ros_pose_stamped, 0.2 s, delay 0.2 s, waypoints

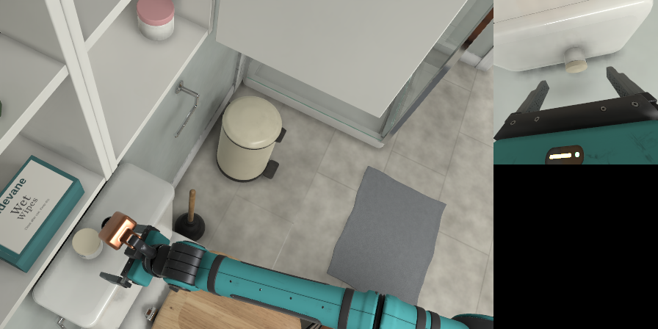R 879 88 110, 74 4 -67, -6 100 0, 110. Camera 623 278 1189, 8 -44 -89, -89 -43 13
pose: {position: {x: 0.8791, y: 0.0878, z: 0.1105}, orientation: {x: -0.029, y: 0.913, z: 0.011, w: 0.407}}
gripper: {position: 0.1100}

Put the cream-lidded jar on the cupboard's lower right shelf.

pose: {position: {x: 0.9032, y: 0.0916, z: 0.0920}, orientation: {x: -0.028, y: 0.902, z: 0.014, w: 0.431}}
